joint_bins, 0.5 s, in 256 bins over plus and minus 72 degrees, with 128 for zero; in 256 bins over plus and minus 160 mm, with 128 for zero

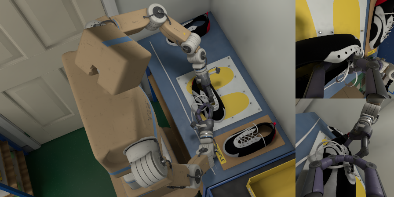R joints 22 7 -63 40 -11 49 57, 373 35 67, 37 93 1, 63 -26 73, 0, tips 0 -8 131, 0 4 131. L joints 67 19 -108 69 -30 11 -130, 411 53 52, 2 -59 -81, 0 -81 59, 20, tips 0 19 146, 0 -18 147. Torso joints 620. Base. Camera 51 -580 1660, 5 43 -90, 92 -37 -12

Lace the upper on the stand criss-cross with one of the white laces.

128 128 128 128 128 128 128 0 128 128 128 128 128 128 129 123 127 119 124 137 130 40 128 128 128 128 128 128 128 128 128 128
